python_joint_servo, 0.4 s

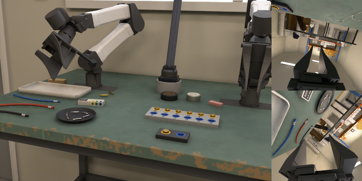R joints -31 -57 159 23 56 22, 284 -310 105, 87 12 -48, 23 76 60, 75. L joints 2 -48 161 -4 86 0, 349 281 122, 94 -9 -32, 9 100 -3, 24. Camera 1101 224 309, -92 -30 -27, -32 95 2
right.servo_j([-0.548, -0.988, 2.767, 0.410, 0.980, 0.383])
right.gripper.move(0.075)
left.servo_j([0.028, -0.840, 2.803, -0.063, 1.506, 0.007])
left.gripper.move(0.024)

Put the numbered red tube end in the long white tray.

right.servo_j([-0.493, -0.554, 2.582, 0.434, 1.026, 0.639])
right.gripper.move(0.022)
left.servo_j([0.486, -0.664, 2.690, -0.042, 1.798, 0.124])
left.gripper.move(0.018)
